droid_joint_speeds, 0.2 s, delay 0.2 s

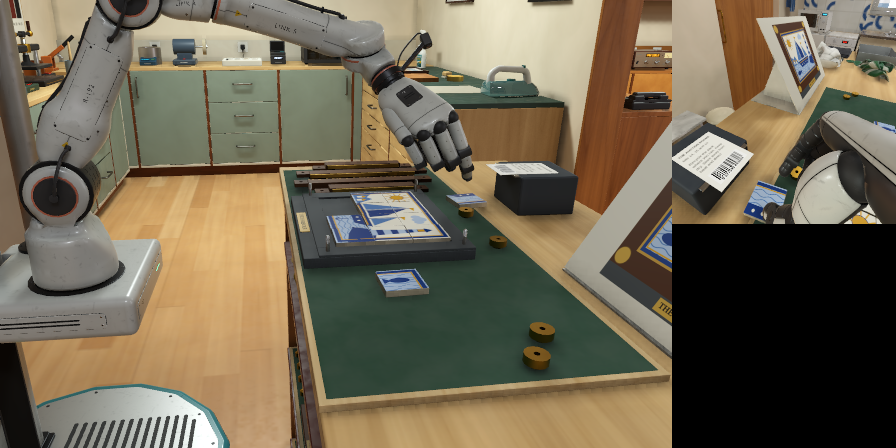R joints -7 20 87 -64 62 105, 785 -40 83, 50 8 -86, 15 -99 -1, 24, tips 21 35 176, 22 98 178, 9 62 105, -14 57 94, -30 56 84. Torso joints 330. Base. Camera 428 -999 346, 12 93 -36, 99 -13 1

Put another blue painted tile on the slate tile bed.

[0.00, 0.01, 0.01, 0.00, -0.02, 0.02, 0.82, 0.000, 0.000, 0.000, 0.000, 0.000, 0.000, 0.000, 0.000, 0.000, 0.000, 0.000, 0.000, 0.000, 0.000, 0.000, 0.000, 0.000, 0.000, 0.00]
